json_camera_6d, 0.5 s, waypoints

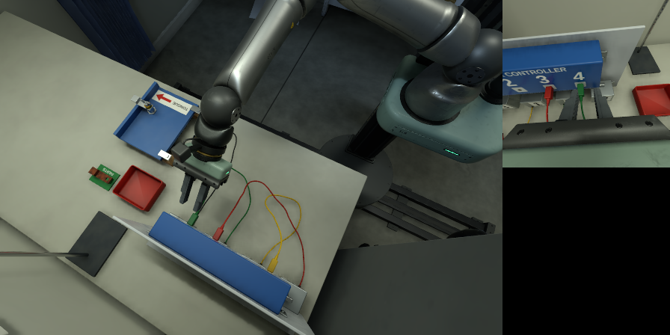R -135 76 560, -35 85 39, -87 -45 20, 26. Camera 733, -5 -34 -94
{"arm": {"position": [-0.135, 0.076, 0.560], "rotation": [-0.341, 0.272, -0.900, -0.874, -0.445, 0.197], "gripper": 0.026}}

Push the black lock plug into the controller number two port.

{"arm": {"position": [-0.164, -0.010, 0.612], "rotation": [-0.350, 0.262, -0.899, -0.867, -0.454, 0.205], "gripper": 0.026}}
